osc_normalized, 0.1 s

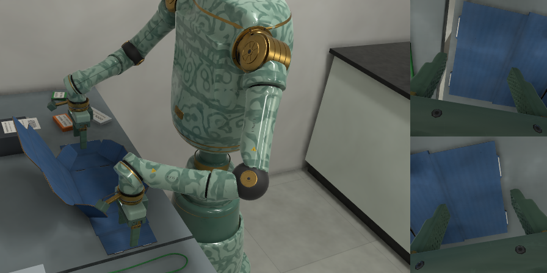R 396 -241 39, -1 4 -100, 1 -100 -4, 78. L 389 242 40, 0 -4 -100, 2 -100 4, 78. Base. Camera 731 1132 945, -44 -73 -52, -88 45 12

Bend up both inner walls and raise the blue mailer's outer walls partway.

[-0.002, 0.002, -0.033, 0.000, 0.000, 0.000, -0.42, -0.002, -0.002, -0.030, 0.000, 0.000, 0.000, -0.42, 0.000, 0.000, 0.000]
